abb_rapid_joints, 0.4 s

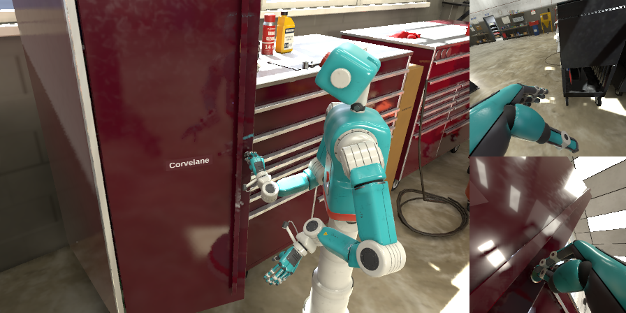R joints 2 13 -24 85 71 87 -77, 324 -243 1000, 52 -84 -13, 8 -10 99, 0, tips 7 26 80, 14 26 80, 3 37 83, -9 37 80, -19 31 72. L joints -19 40 -43 121 -44 -81 154, 223 177 880, 65 -17 -74, -25 -97 0, 63, tips 10 8 81, 14 -69 82, 3 -70 83, -8 -70 80, -19 -69 68. Torso joints 463. Camera 267 939 1610, 8 -89 -46, -99 -10 3
T_ROB_R: MoveAbsJ [2.1,12.9,-24.0,84.7,71.1,86.9,-76.8], vmax, fine, tool0;
T_ROB_R: g_MoveTo 0.0;
T_ROB_R: Set_thumb [7.1,26.4,80.5];
T_ROB_R: Set_index [13.8,26.1,80.0];
T_ROB_R: Set_middle [3.0,37.4,83.2];
T_ROB_R: Set_ring [-8.9,37.1,79.8];
T_ROB_R: Set_little [-18.9,30.6,72.5];
T_ROB_L: MoveAbsJ [-18.6,39.7,-43.3,121.4,-43.7,-80.8,153.9], vmax, fine, tool0;
T_ROB_L: g_MoveTo 63.4;
T_ROB_L: Set_thumb [9.9,7.6,81.3];
T_ROB_L: Set_index [13.9,-69.4,82.1];
T_ROB_L: Set_middle [2.6,-69.7,82.7];
T_ROB_L: Set_ring [-8.3,-70.2,80.2];
T_ROB_L: Set_little [-18.6,-68.7,67.6];
Set_torso [462.6];

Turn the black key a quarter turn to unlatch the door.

T_ROB_R: MoveAbsJ [2.3,12.8,-24.1,84.5,71.2,86.8,-76.6], vmax, fine, tool0;
T_ROB_R: g_MoveTo 17.0;
T_ROB_R: Set_thumb [6.8,15.4,81.1];
T_ROB_R: Set_index [13.7,41.2,82.4];
T_ROB_R: Set_middle [2.4,47.4,82.8];
T_ROB_R: Set_ring [-10.2,46.7,79.9];
T_ROB_R: Set_little [-19.1,44.1,72.4];
T_ROB_L: MoveAbsJ [-18.5,39.6,-43.3,121.3,-43.5,-80.8,153.7], vmax, fine, tool0;
